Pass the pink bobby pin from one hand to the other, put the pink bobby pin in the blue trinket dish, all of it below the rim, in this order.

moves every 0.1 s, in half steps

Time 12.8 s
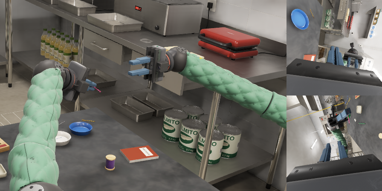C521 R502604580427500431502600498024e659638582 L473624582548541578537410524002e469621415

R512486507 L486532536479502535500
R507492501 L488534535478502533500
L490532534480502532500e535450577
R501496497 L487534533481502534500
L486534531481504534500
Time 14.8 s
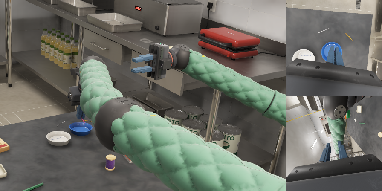C521 R504603581428500431502600498024e660637583 L463663606483593533588500547002e501598463

hold
L500508496
L497522495
L498534492
L501536493
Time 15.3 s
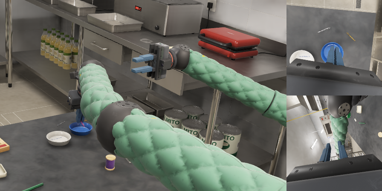C521 R504603581428500431502600498024e660637583 L462667606483593533588500547002e501601464

R501496497 L502530495
L502516495
L504504494
hold
R500496496 L502496495
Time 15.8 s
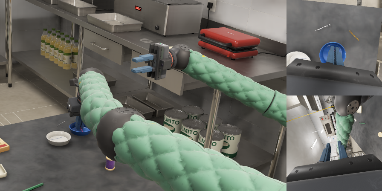C521 R504603581428500431502600498024e660637583 L462673606483593533588500547002e502604464

hold
L502496495500500500510
hold
hold
hold
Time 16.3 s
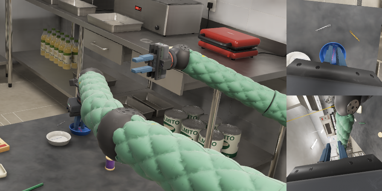C521 R504603581428500431502600498024e660637583 L462673606483593533588500547012e502604464

L504492494
L503478492
L503460492
L506436484e510480511
Re483506497 L512416474e493462495
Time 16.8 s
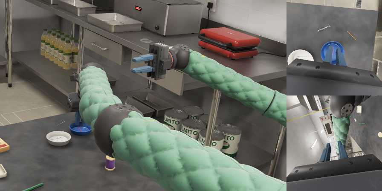C521 R504603581428500431502600498024e660637583 L463666605483593532588500547012e499600462

L515412466
L517424465
L515446471
L510466480
L506482488500500500500
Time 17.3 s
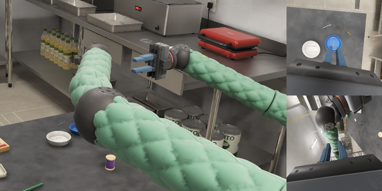C521 R504603581428500431502600498024e660637583 L466650598483593533588500547012e490589453

hold
hold
hold
L502494495
hold
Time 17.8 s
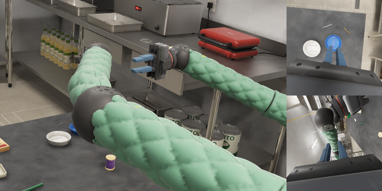C521 R504603581428500431502600498024e660637583 L466649597483593533588500547012e490588452

hold
hold
hold
hold
hold
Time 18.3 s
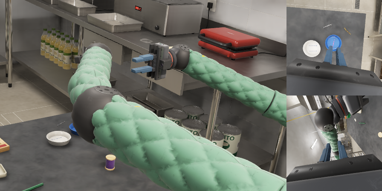C521 R504603581428500431502600498024e660637583 L466649598483593533588500547012e490588452

hold
hold
